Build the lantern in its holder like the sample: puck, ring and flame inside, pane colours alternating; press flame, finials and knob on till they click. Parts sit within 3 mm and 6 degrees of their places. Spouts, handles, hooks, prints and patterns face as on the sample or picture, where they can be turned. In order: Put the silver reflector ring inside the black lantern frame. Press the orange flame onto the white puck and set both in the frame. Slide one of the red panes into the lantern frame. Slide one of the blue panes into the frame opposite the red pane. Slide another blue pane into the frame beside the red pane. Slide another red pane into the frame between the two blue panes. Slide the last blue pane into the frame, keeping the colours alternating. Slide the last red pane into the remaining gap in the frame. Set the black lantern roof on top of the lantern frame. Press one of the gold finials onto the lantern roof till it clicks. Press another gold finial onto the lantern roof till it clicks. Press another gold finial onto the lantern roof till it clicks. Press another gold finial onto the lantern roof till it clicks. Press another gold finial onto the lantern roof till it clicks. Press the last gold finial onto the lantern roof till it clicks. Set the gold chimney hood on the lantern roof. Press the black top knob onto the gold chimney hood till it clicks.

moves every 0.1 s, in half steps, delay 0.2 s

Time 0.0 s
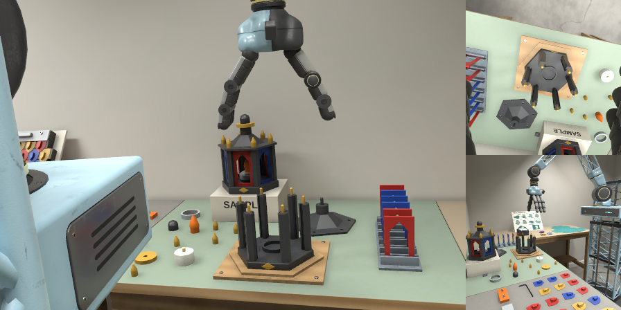C511 R514523450499600499401499512152t500408676i530590678m500590678r470590678e481381367

hold
Ri500503499r500503499
Ri500513494r500513494
Ri500520490r500520490
Ri500527483r500527483
Ri500521485r500521485
Ri500514489r500514489
Ri500507494r500507494
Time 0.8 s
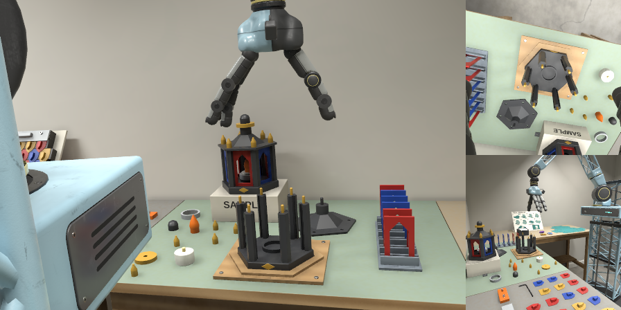C511 R514523450499600500401499512152t500407676i530614665m500590678r470614665e481381367

hold
hold
R496504505500498500500t500504500m500497500
R491510512500494500500t500507500m500493500
R483524528500488500500t500510500m500490500
R475538546501480498500t500510499m500490499
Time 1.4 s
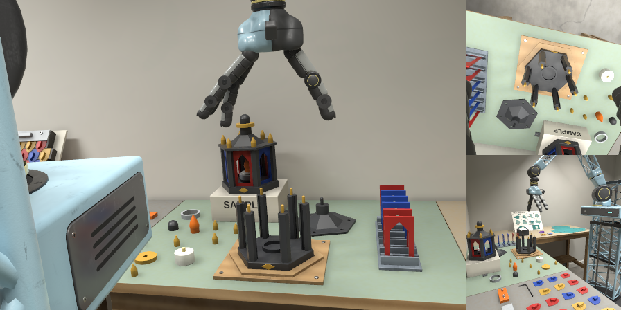C511 R514523450499600500401499512152t500408676i530624657m500589678r470624657e481381367

R461552565501474498500t500510499m500490499
R453562576501468498500t500508500m500490500
R451568582501466498500t500507500m500490500
R451570582501464498500t500506500m500495500
R451570582503464499500t500507500m500495500
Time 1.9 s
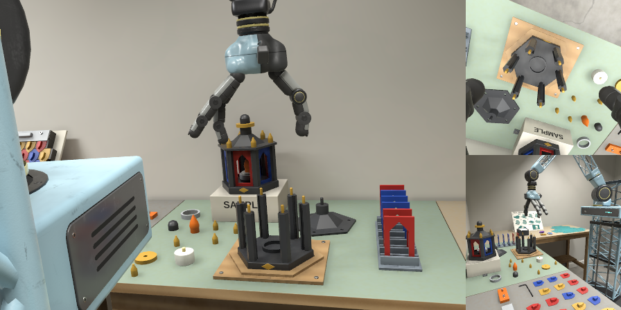C511 R506534462500600499400500493126t500423676i530624657m500573678r470624657e485388378

R451570582503464499500t500507500m500496500
R451568582503464499500t500505501i500497502m500483501r500497502
R450568584503464499500t500497500i500501500m500499500r500501500
R451570582503466499500t500499500m500502500
R452574578503466499500t500501499m500504499
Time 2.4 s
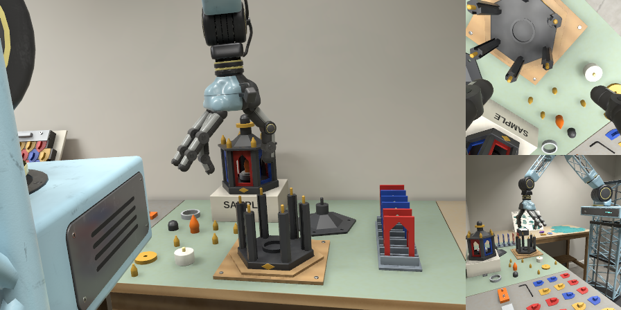C511 R494551483501600500407501463106t500432676i530624658m500562678r470624658e489403399

R461578565503472499500t500504499m500503499
R473578543503482499500m500502500
R487566523503490499500
R497546509
R500524500
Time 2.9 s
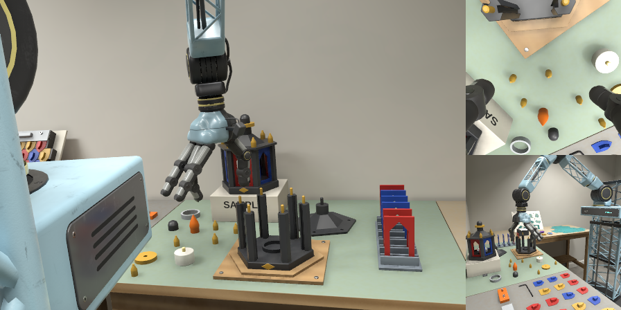C511 R484571501502600500420502440106t500434676i530625656m500563678r470625656e489421417

R501510498
hold
hold
R500498500
R500494500t500503500m500496500
